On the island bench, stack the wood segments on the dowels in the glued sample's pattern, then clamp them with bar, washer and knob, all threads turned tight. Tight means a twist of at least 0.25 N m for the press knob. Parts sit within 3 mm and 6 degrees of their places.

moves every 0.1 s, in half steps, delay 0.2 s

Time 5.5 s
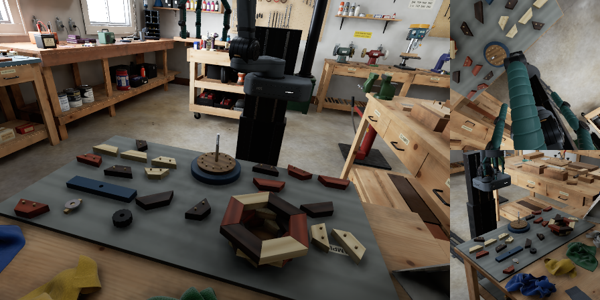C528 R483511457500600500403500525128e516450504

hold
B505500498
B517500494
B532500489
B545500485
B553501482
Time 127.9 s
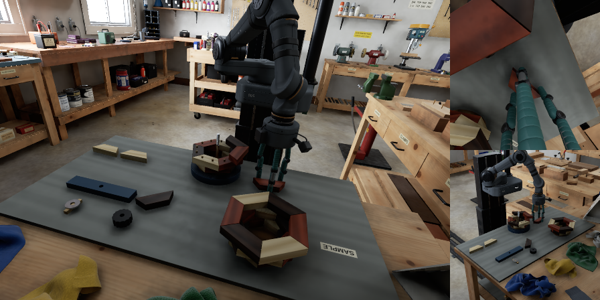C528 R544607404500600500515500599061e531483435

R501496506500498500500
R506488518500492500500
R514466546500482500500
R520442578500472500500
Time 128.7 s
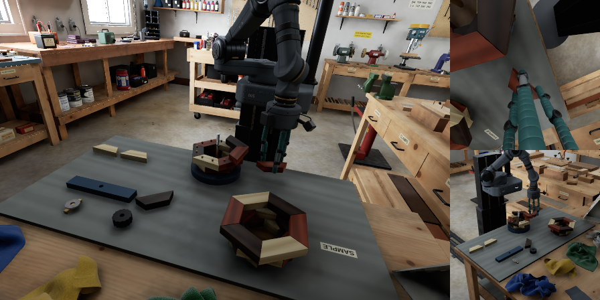C528 R548595420500600499493501600051e531471449

R384442557504450500500
R370468523505450503500e431480554
R363486497502448504500e442498530
R362496483501448503500e446506504
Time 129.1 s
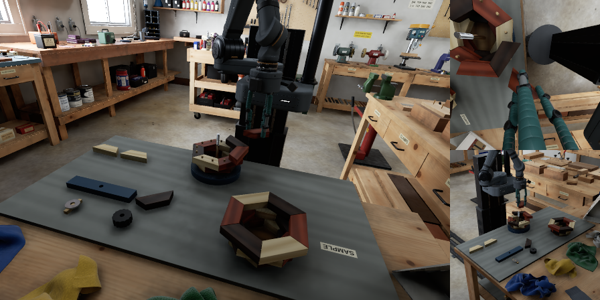C528 R532577440501600498456502590051e517455473

R362506473501450503500e445512482
R367516467500452504500
R384528468500456504500
R405534471498464503500
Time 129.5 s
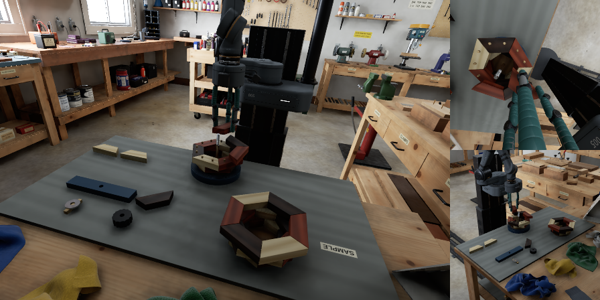C528 R503576437502600500425502567051e504456475

R439526481498478503500
R469516490498490503500
R487508494
R497502498500498500500
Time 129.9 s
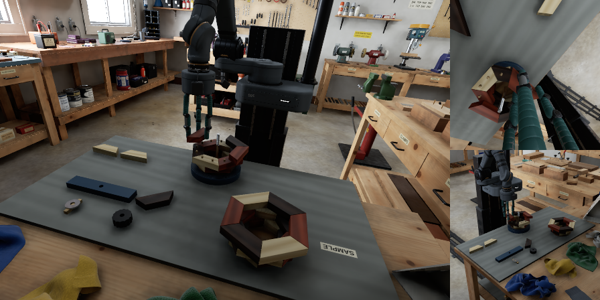C528 R483582431502600500411501545051e494461467

R498500499
hold
hold
hold
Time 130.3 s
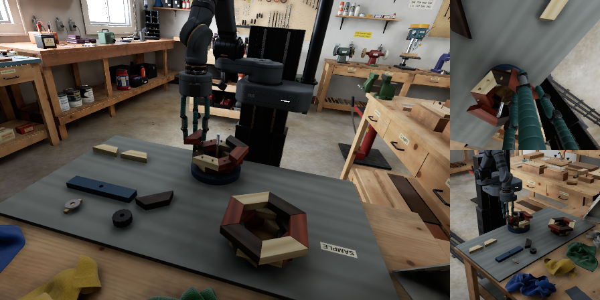C528 R481583431501600499410501543051e493462466

R503500499
R506502499
R508506498
R508508498
R504510498
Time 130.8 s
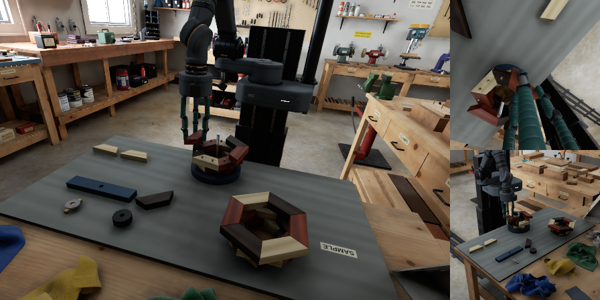C528 R482583430501600499410501543051e493462466

R501510498
R500510500
R500512500
R500516500
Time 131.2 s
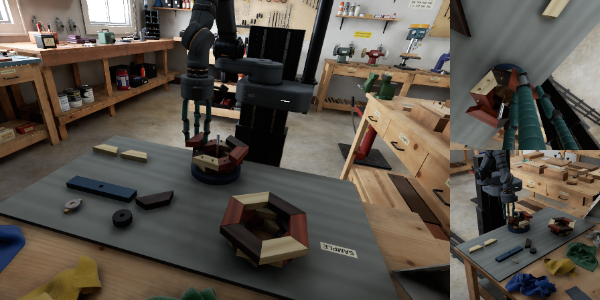C528 R483585430501600500410501543051e493463464

R500518500
R500516500501500503500
hold
hold
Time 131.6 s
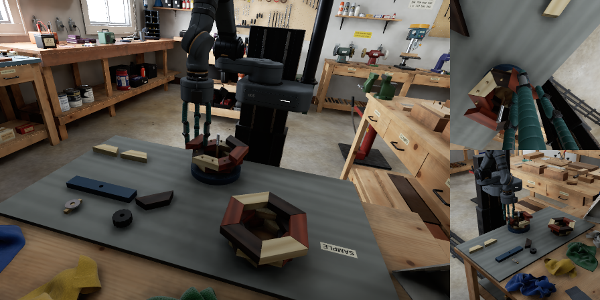C528 R483587430501600499410501543051e492465463

hold
R500506500
R500502500500500500510
hold
hold
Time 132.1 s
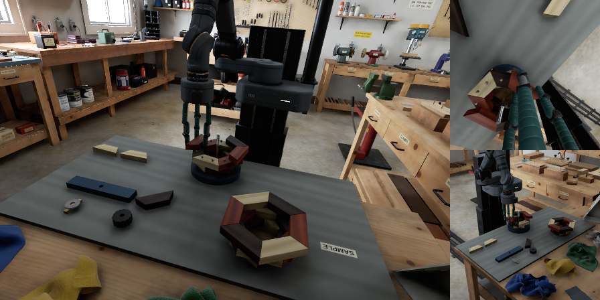C528 R483587430500600500410501543051e493465463

R500498500
hold
hold
hold
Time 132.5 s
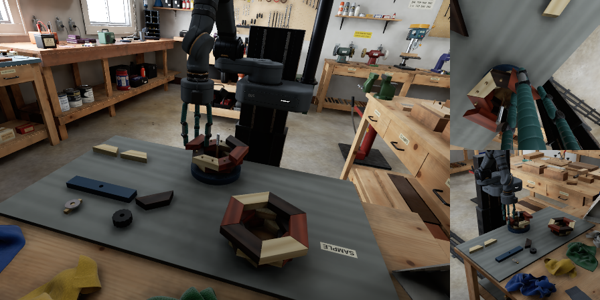C528 R483588430501600500410501543062e493465463

R498492499500500500506
R498480499
R493466496
R482460491500504500500
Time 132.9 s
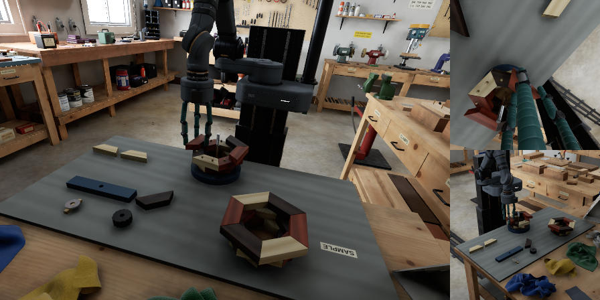C528 R482586430501600500410501543064e493464463

R457470490500508500500
R432488493502512501500
R409504498502516501500
R394518500500518500500
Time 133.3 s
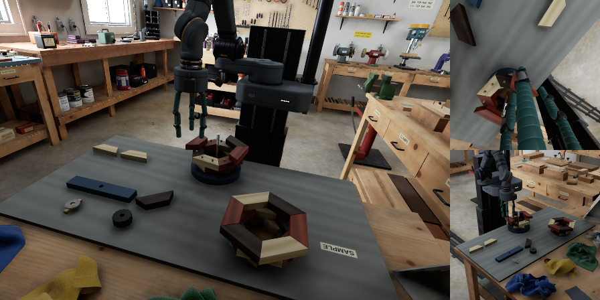C528 R476579428501600499412501547068e492461467

R388536506499518502500
R386552509499520502500
R390564510499520502500e426564490
R395570510501518503500
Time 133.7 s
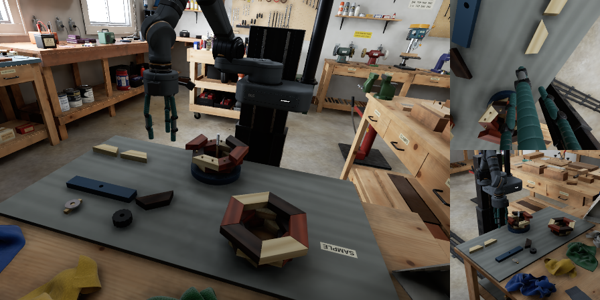C528 R453585429501600500419501558068e479467464

R414562510501514503500
R437548506498510503500
R463530503498506503500
R483516501
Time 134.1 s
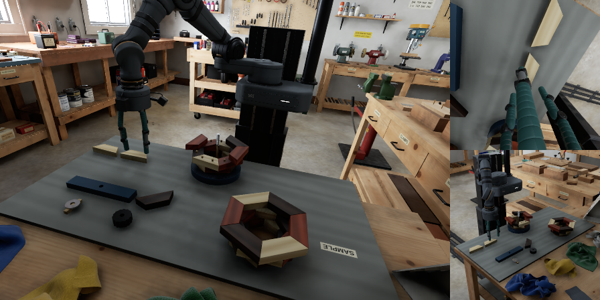C528 R432598431502600500427501568068e463482461

R493506500
hold
hold
hold
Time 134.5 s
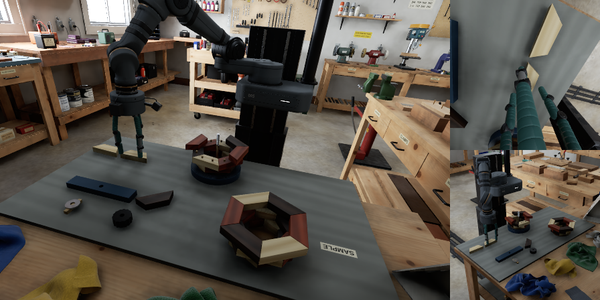C528 R429602432500600500428501569068e460486461

R502506501
R501512498
R501520498500502500500
R500522500500502500475
R500520500
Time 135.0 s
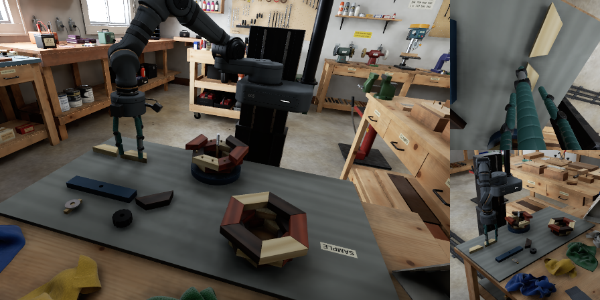C528 R429603432500600500428500569068e459487460

R500514500
R498506499
hold
hold
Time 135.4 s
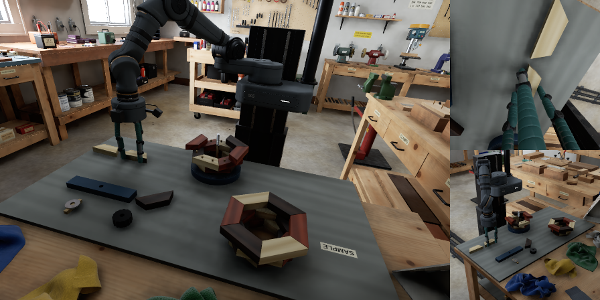C528 R429607432500600500429500570054e458489459

R500502500
hold
hold
R505496496499498502500
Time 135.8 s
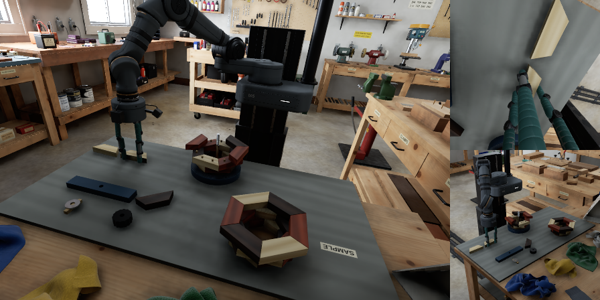C528 R429607431500600500429500570051e458489459

R515488491
R540464478500494500500
R566442459501490498500
R591422444503488499500
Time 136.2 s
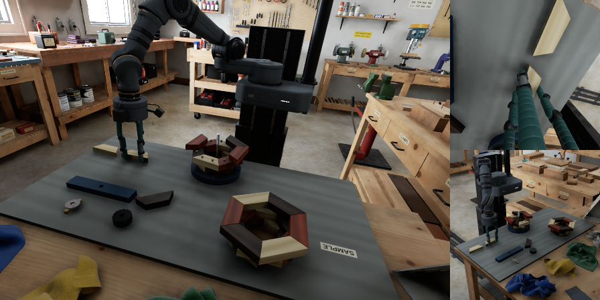C528 R431605430500600499428500569051e460488459

R610414437503486499500
R618422435501486498500e582448485
R620438436501486498500
R622460440499484497500
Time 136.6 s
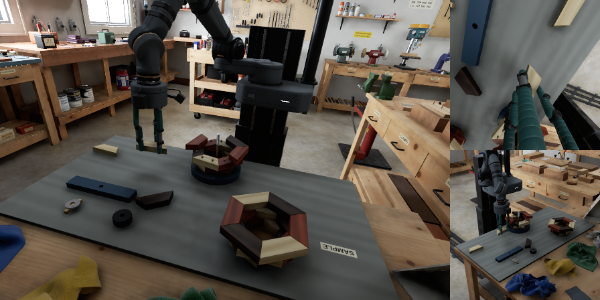C528 R452588417499600500421499562051e474475455

R625482443499484497500
R625496451501484498500
R622500458501486498500
R610502472501488498500
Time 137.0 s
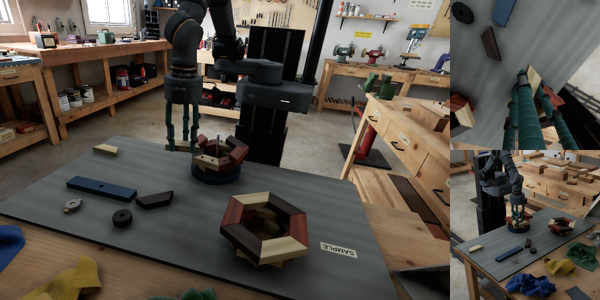C528 R479581405500600500415500552051e490469450

R589504485499490497500
R555508494499492497500
R526510500
R509508501
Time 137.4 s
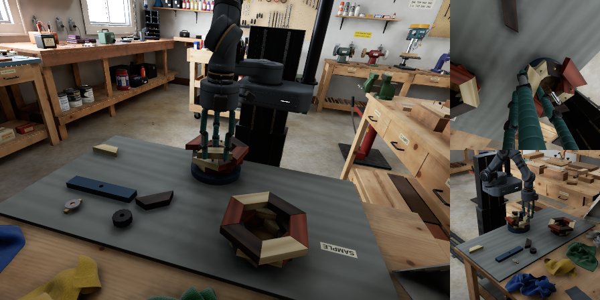C528 R501581399500600500410500544051e503468444

hold
hold
hold
hold
R499500502
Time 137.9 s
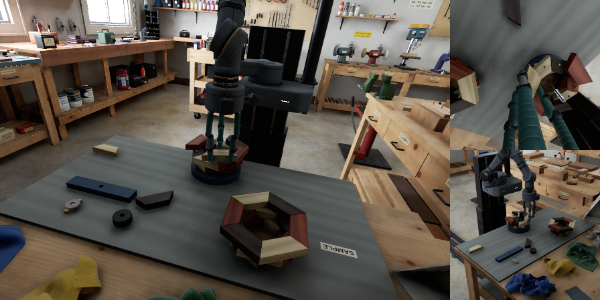C528 R503583399501600500410500543051e504468443

R499502506
R497506508
R497508508
R500508504
R501510503
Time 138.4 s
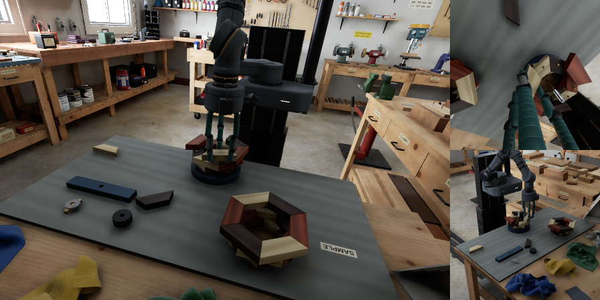C528 R503583400501600500410500543051e504468443

R502512501e500508500
R500514500e499510502
R500514500
R500518500
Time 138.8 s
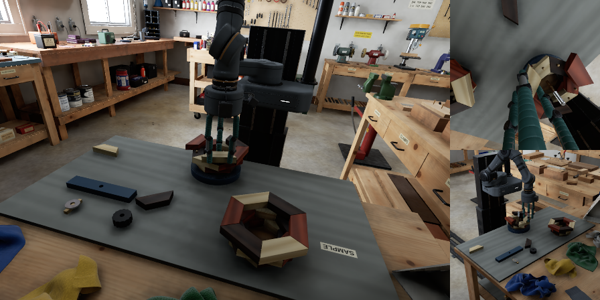C528 R503586401501600500410500544051e504469443

R500516500
hold
hold
R500506500
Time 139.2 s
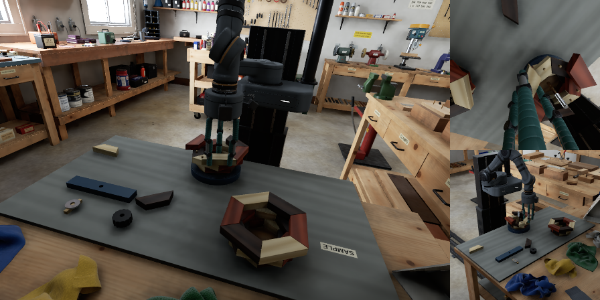C528 R503587401500600501410500544051e504471442

R501502498498500499510
R501500498498500499509
hold
hold
hold
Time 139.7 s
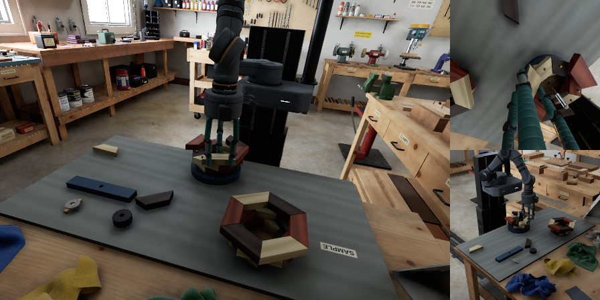C528 R503587401501600500410501544060e504471442

hold
R498492499500500500507
R498482499
R492466497500504500500
R483458494500508500500
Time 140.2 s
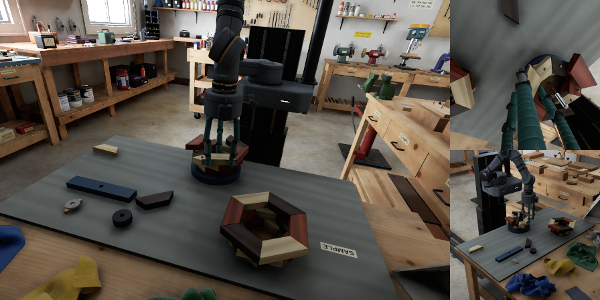C528 R503587401501600500410501544061e504470443

R464470487502516501500
R446488481502524501500
R426506471500532500500
R414518461500538500500
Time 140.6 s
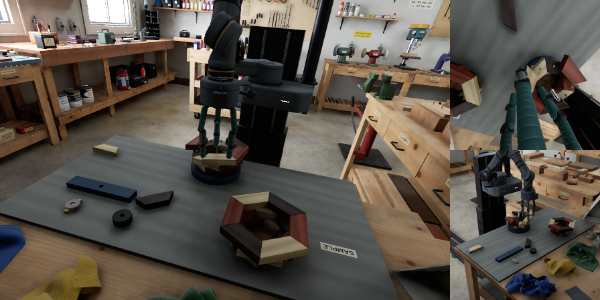C528 R499579399501600500413501549068e502467445

R408536455499542502500
R408552447499544502500
R414566444499542502500
R422570447499538502500
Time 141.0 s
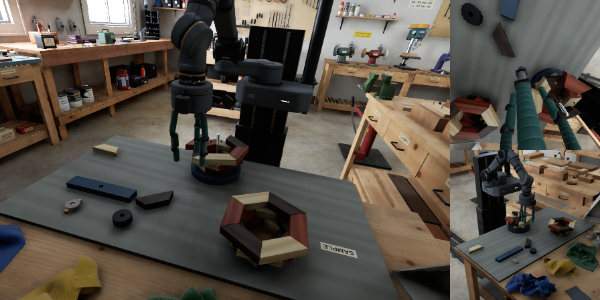C528 R481583392501600500430500571068e493474438

R439562455498530503500
R457550466498522503500
R476530478496512502500
R489514488496506502500
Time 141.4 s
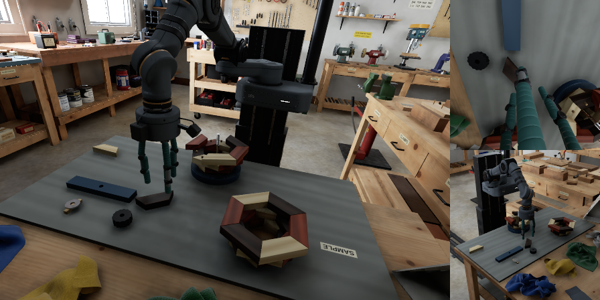C528 R464597381501600501453500588068e483490426

hold
R500502500
hold
R500500500
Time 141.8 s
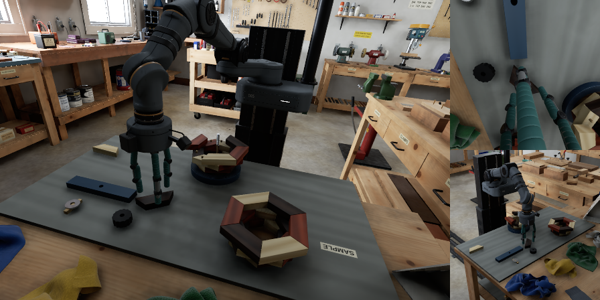C528 R461601378500600500459500591068e481495423

hold
hold
R500506500
R500512500
R500520500
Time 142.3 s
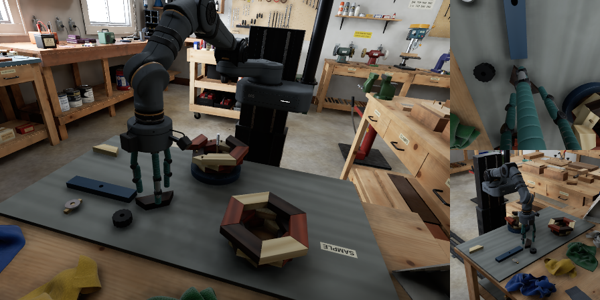C528 R461602378500600499459501591068e481494423

R501524498500500500475
R501520498
R500514500
hold
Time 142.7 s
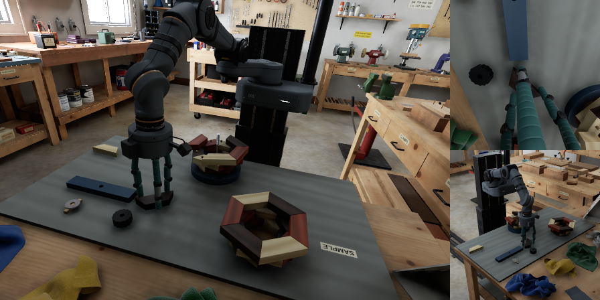C528 R461606378500600500459500591065e481497422

hold
R500502500
hold
hold
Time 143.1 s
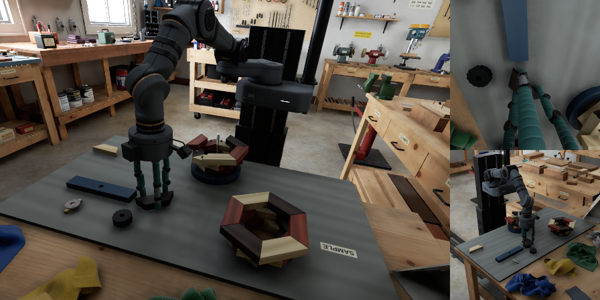C528 R461607378500600500459500591052e480498422

hold
R501498503500496500500
R503494507500488500500
R511478516500472500500e504482519
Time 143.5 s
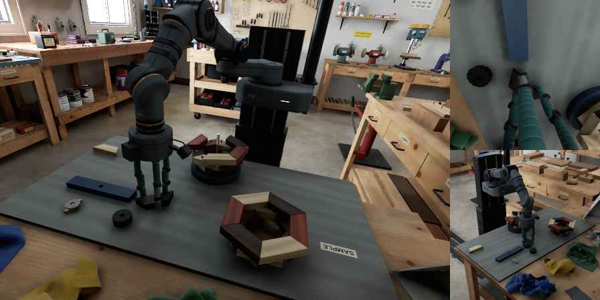C528 R461607378500600500458500591051e480498422

R523462528500454500500
R530444542500436500500
R535432550503424499500
R537426551503418499500
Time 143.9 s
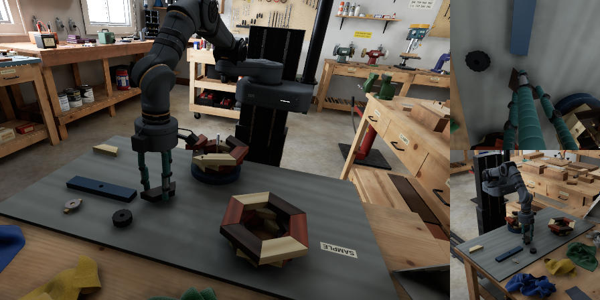C528 R464601382500600499436501576051e482493426

R537430554503416499500
R539442555504416498500
R539456555504416498500
R538474552503416499500
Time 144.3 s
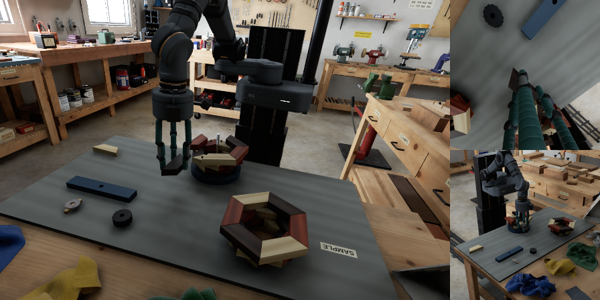C528 R472586394499600499403500524051e487477438

R535488550501420498500
R530500542501432498500
R524506534501446498500
R515510521503466499500e506502513
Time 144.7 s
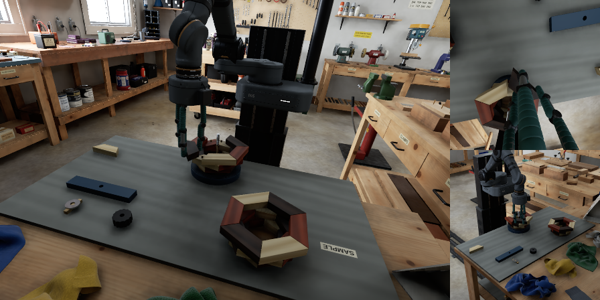C528 R480581405500600499407500464051e492469448

R508508510500484500500
R502504504500494500500
R502502501
hold
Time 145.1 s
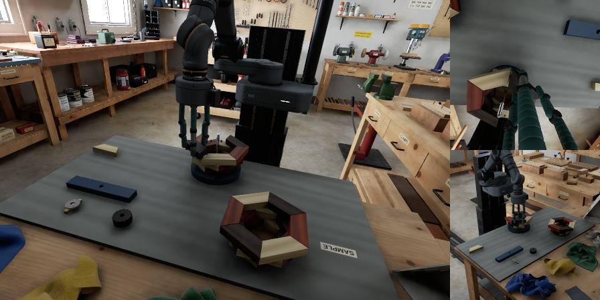C528 R483583409500600499417500444051e493468451

hold
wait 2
R502502501
R504504505
R506506506
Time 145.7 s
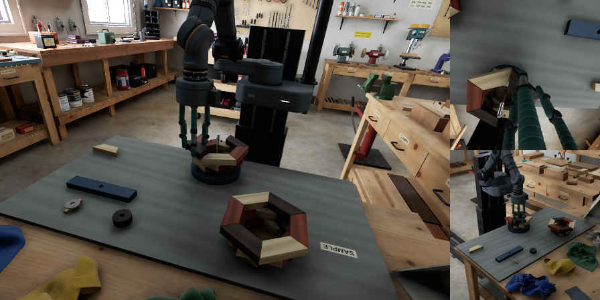C528 R483583409501600500417500444051e493468451

R505506503
R503508502
R502510501
R502512501
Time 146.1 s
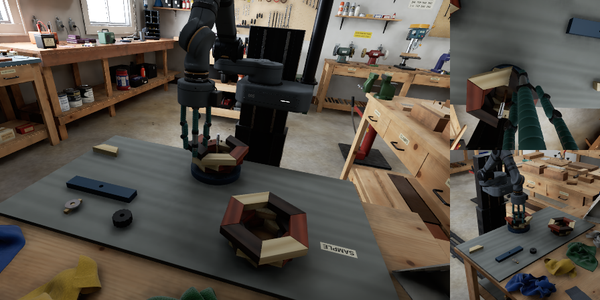C528 R484584410500600500417500444051e494468451

R500514500
R500516500
R500518500
R500516500
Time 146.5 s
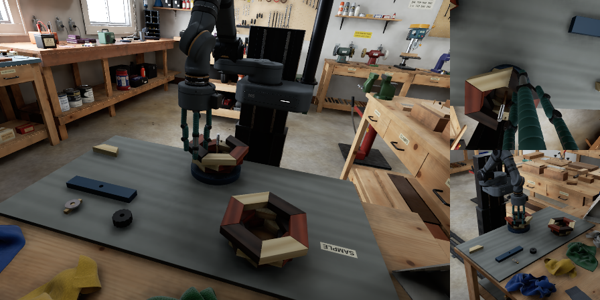C528 R484586410501600500417500444051e494469450

hold
hold
R500506500
R501502498500500500510
R501500498
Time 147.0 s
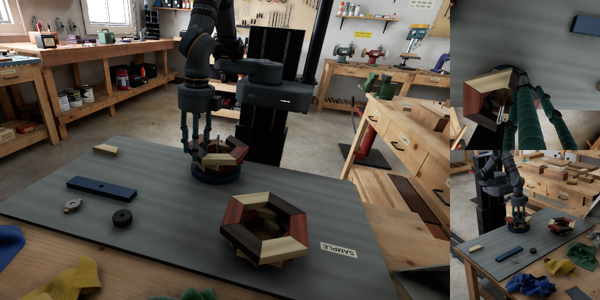C528 R484587410501600500417501444051e493470449

hold
hold
hold
hold
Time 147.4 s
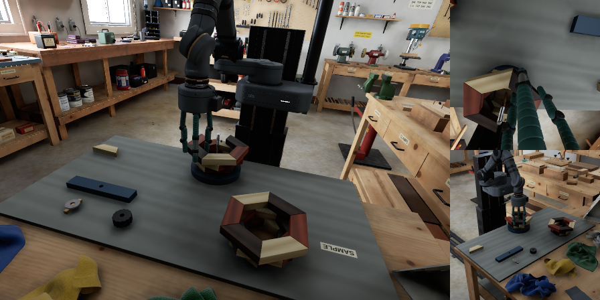C528 R484587409501600500417501444062e494470449

R498496499500500500506
R498488499
R499476502
R495466504500498500500
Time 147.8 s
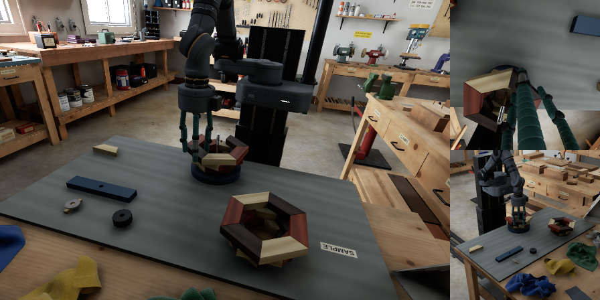C528 R484587410501600500417501444063e493470450

R476466509500494500500
R456474515500490500500
R425488526500484500500
R398498535500478500500
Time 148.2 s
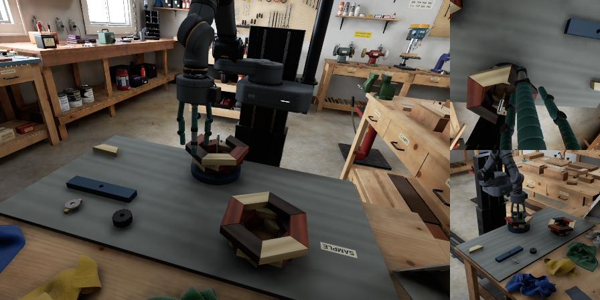C528 R482581410501600500418500442068e493467453

R382508542500474500500
R377518543500472500500
R374530544501470503500
R374540544501472503500
